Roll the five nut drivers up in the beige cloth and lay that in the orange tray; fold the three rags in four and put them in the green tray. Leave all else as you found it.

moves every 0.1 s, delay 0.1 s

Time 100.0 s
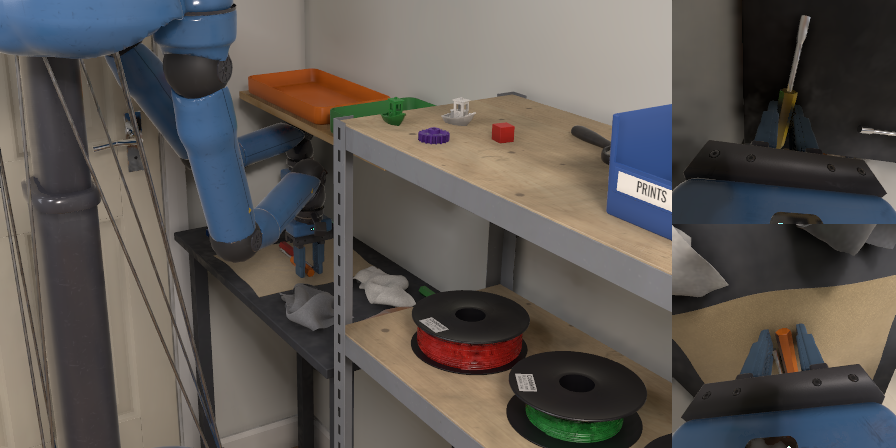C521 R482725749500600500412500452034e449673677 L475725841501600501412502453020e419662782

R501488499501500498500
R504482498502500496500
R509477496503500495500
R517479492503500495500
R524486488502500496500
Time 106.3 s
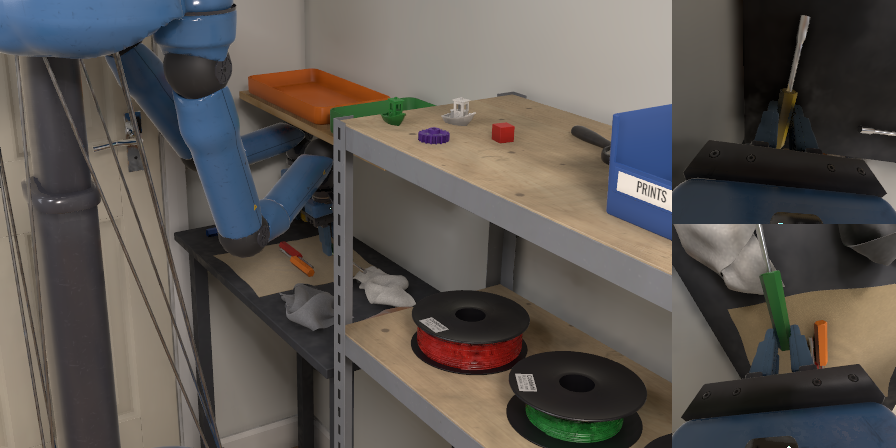C521 R492713754510599505412511453019e452671682 L475725841501600501412502453020e419662782

R466501522499499502500
R467501522
R468501523500500502500
R469503524499499503500
R471504526499499502500
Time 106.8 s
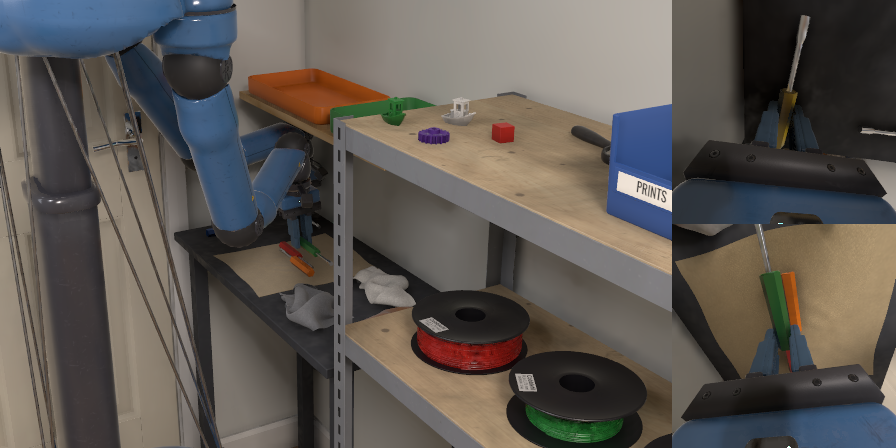C521 R474714767506600504412507452019e448668690 L475725841501600501412502453020e419662782

R472506527499500502500
R474507526499500503500
R478506524
R484504518500500502500
R489502511
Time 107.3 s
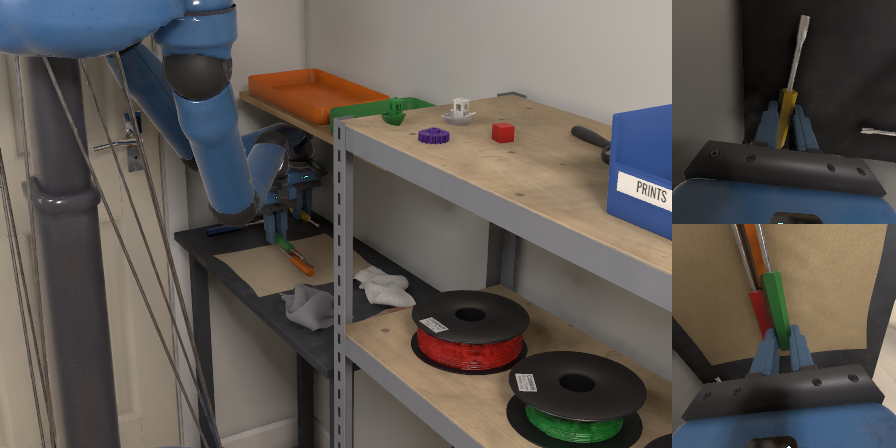C521 R460718781502600501413503452019e446662702 L475725841501600501412502453020e419662782

R495500504
R499500501500500500500
hold
R500499500
hold
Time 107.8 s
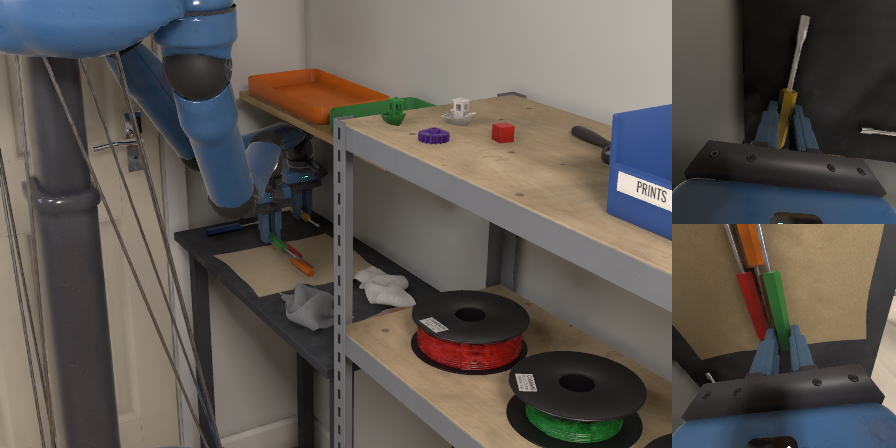C521 R458718783501600501412502452019e446662703 L475725841501600501412502453020e419662782

hold
R500503499
R500508498
R500512498
R499514498
R499511499
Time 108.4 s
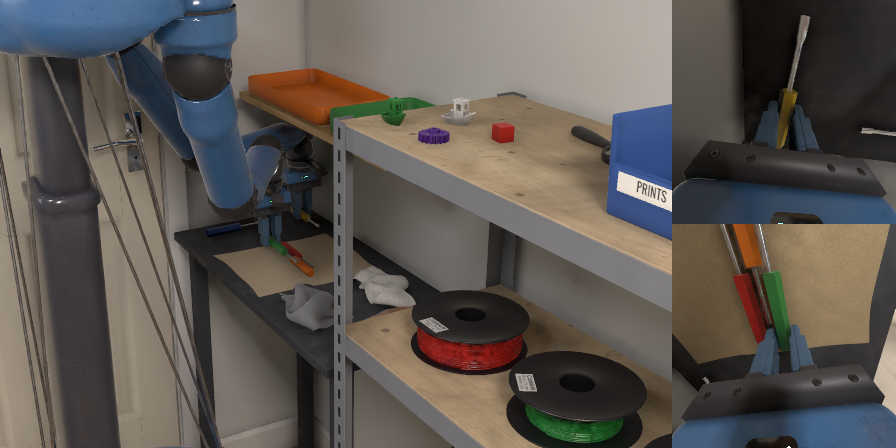C521 R458722783501600501412502452019e446662703 L475725841501600501412502453020e419662782

R500507499
R500503500
hold
hold
hold
R500500499500500500510
